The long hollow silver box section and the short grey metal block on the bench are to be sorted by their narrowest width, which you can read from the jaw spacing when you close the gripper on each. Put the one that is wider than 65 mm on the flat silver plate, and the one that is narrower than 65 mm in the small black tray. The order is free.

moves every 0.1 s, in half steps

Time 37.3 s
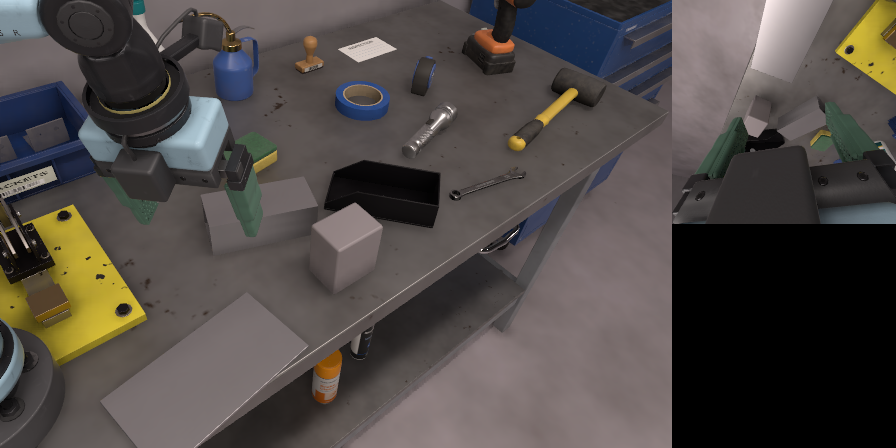C546 R472587333514597520402510518094

hold
R510506507493494501500
R523518517486484503500
R530526524470468504500
R531526520455452506500
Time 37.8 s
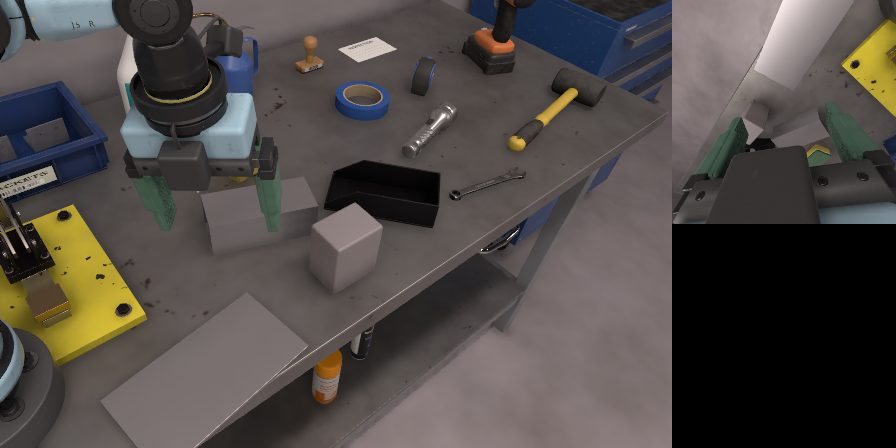C546 R476591337509599505400509499094

R530522516446442500500
R533518513445438493500
R534516514446436486500
R537516514448436482500
R540514517450436473500
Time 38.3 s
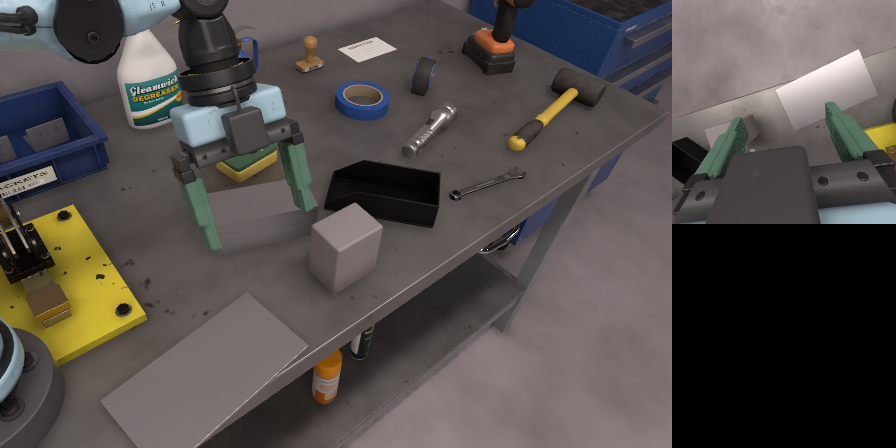C546 R486596341530589465420504441094

R541512521456434467500
R541514527465432467500
R541516533475428469500
R541520538486422477500
R537524542494418489500
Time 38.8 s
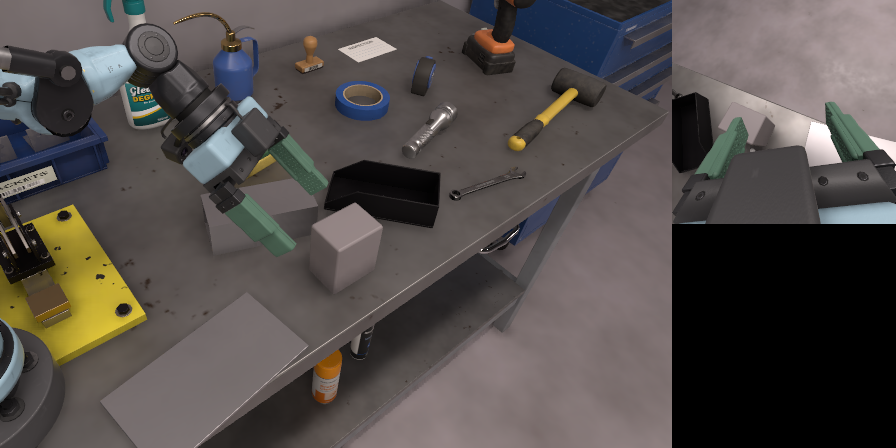C546 R497601349572568482477499403094

R534526542500420497500
R528524540503426500500
R524520535503434500500
R520516531500442500500
R518516530500448500500
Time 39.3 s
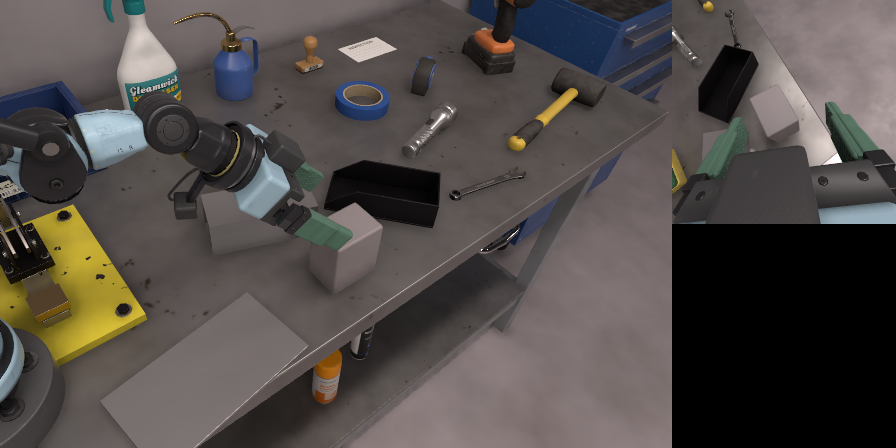C546 R503607359569567528538500407094

R520520528500450500500
R523526528501456499500
R524530530501466499500
R517526523500480500500
R507512510
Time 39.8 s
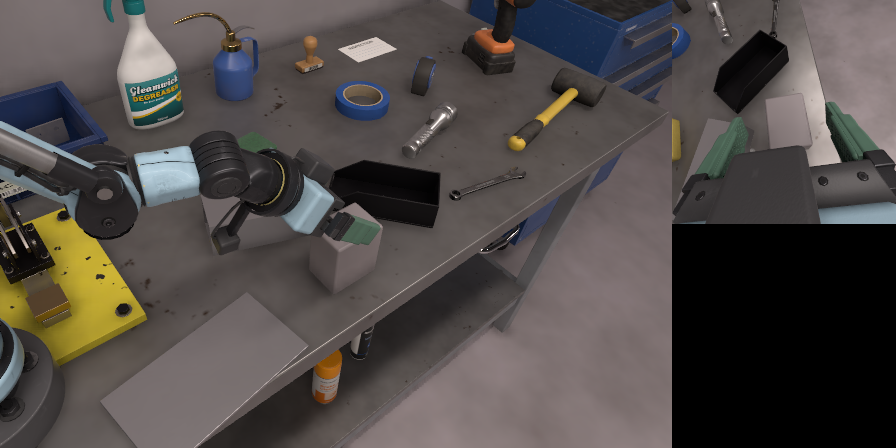C546 R509613366557567548564500423094

R501502501500498500500
hold
hold
R501504501
R507522507
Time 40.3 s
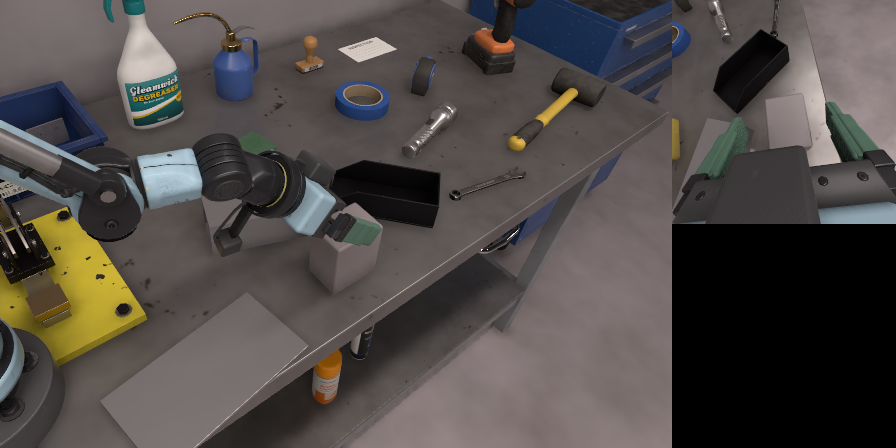C546 R509614366557566548564500423094

R516540513
R521554516
R523560517499500501500
R518548513
R511532508
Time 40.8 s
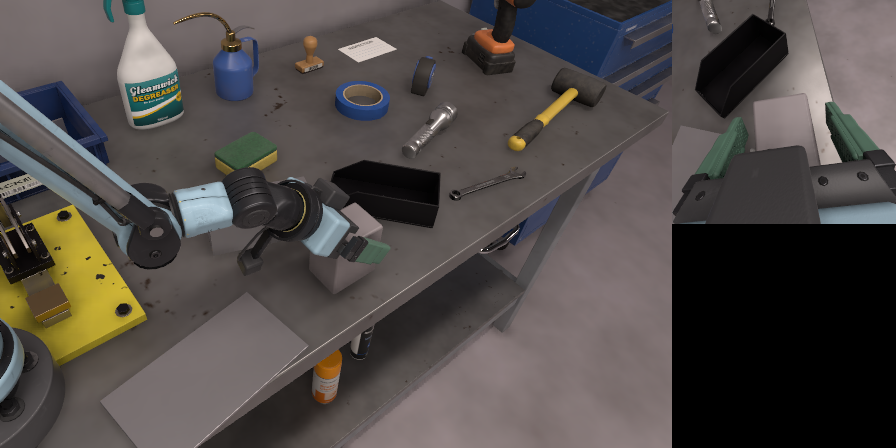C546 R514628370557567548564500423094

R504516504
hold
R500500500
hold
R500500500500500500460
R500500500500500500460
R500500500500500500460
hold
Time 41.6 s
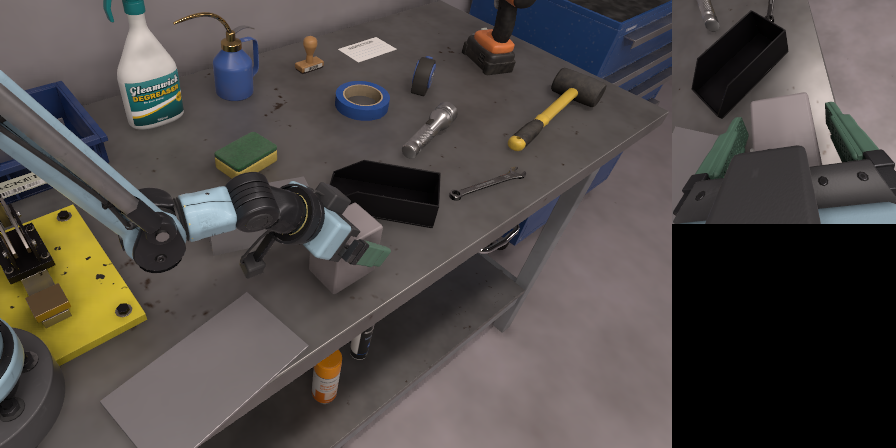C546 R514629370557567548564500423087

R500500500500500500460
R500500500500500500470
hold
hold
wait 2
R500476500
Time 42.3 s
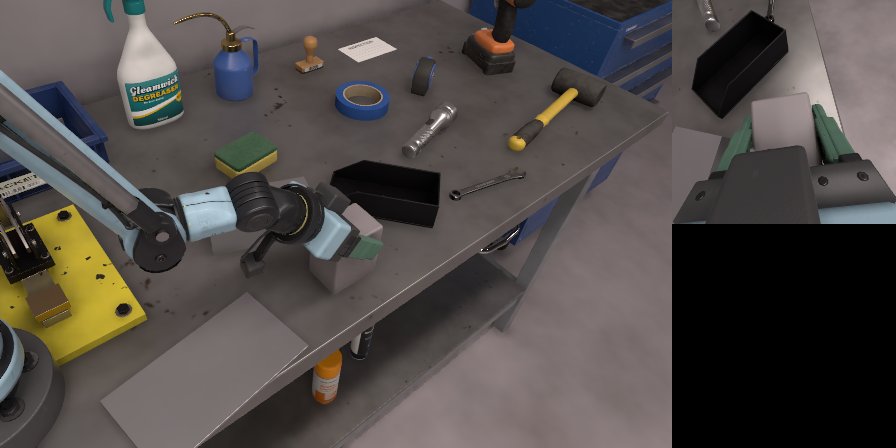C546 R514629370557567548564500423064

R500452500
R500432500
R499422499
R499444499
hold
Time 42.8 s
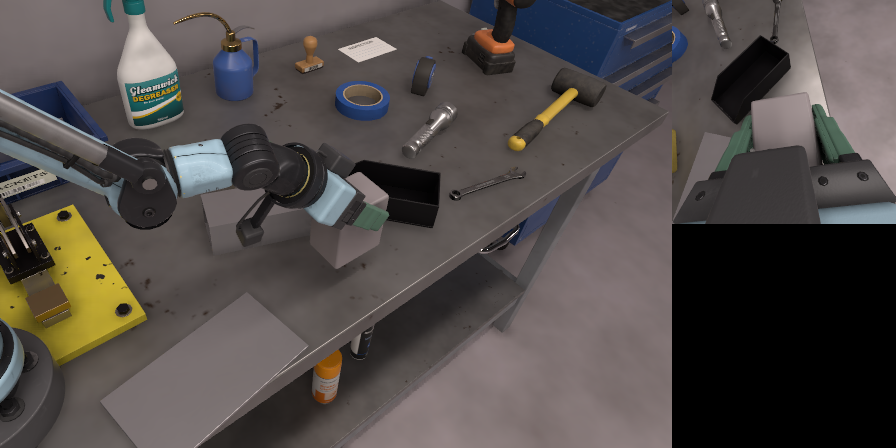C546 R514614370557567547564500423064

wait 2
R499494499
hold
R504492510500504500500
R514490528500508500500
R521488541500516500500
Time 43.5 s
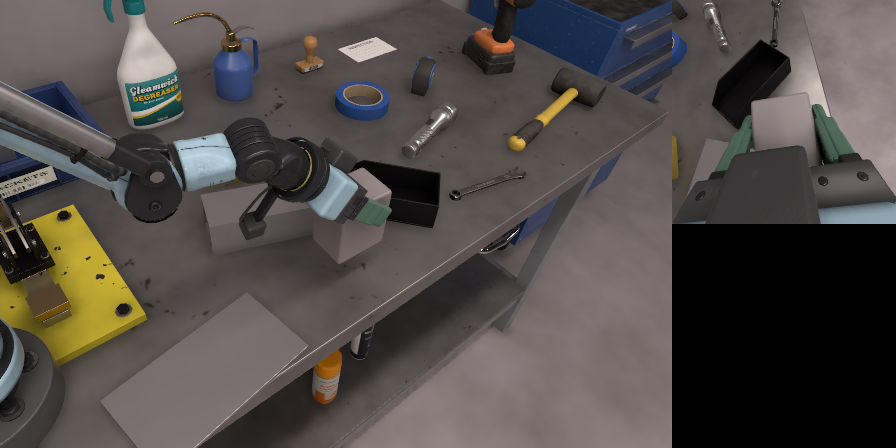C546 R516614373558567546562500421064

R524486544500528500500
R524486547500536500500
R525484548501542499500
R528486551501548499500
R531484557501554499500
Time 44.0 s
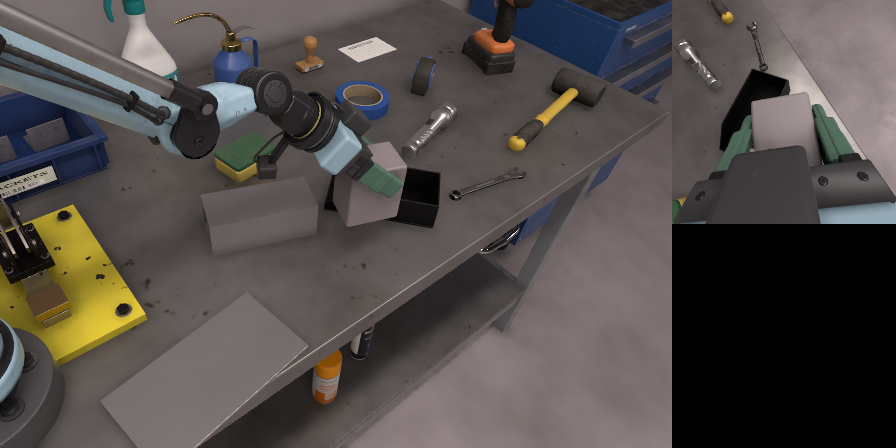C546 R523612386571567523531499405064

R533484564503558500500
R534488565503558500500
R530496561501550499500
R523504551500532500500
R514506534500516500500
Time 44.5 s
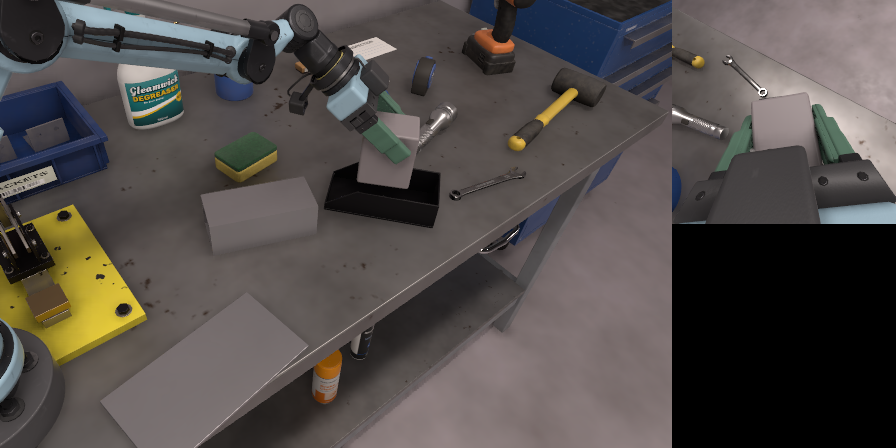C546 R531612402573567489485500401064

R507502516
hold
hold
hold
R497524500
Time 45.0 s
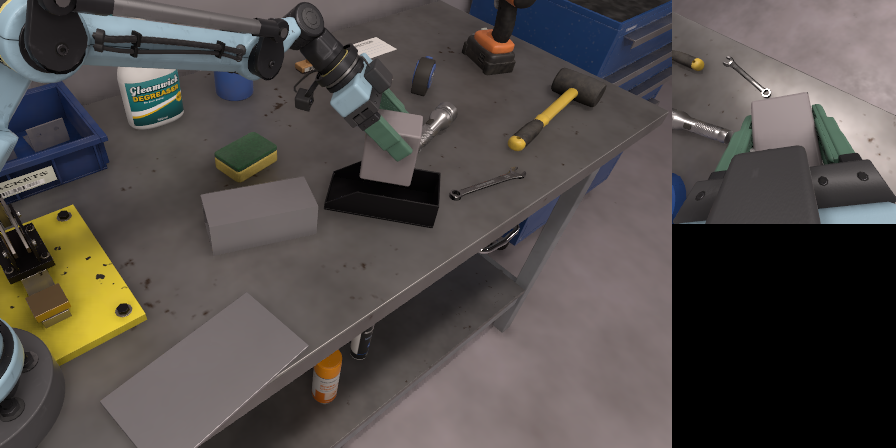C546 R532613404573567487483500401064

R499552501
R499556501
R497546500
R497534500
R500522500
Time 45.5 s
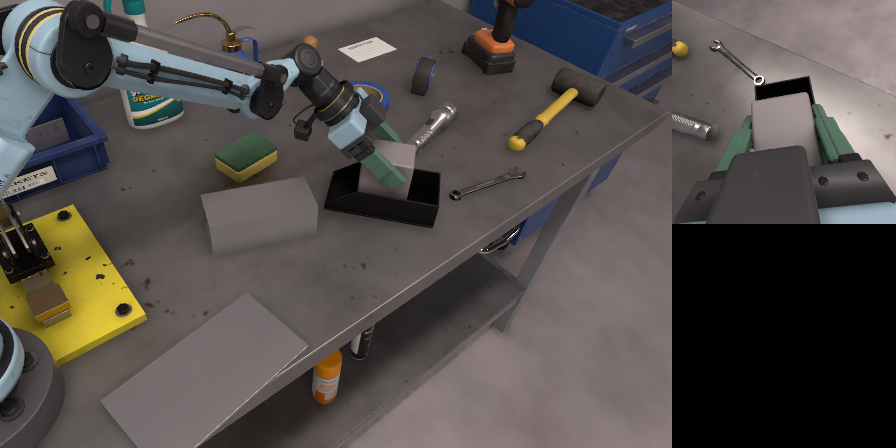C546 R532627404573567487483500401064

R500510500
hold
hold
R499494501
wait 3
R501500499500500500530
hold
hold
R499500499
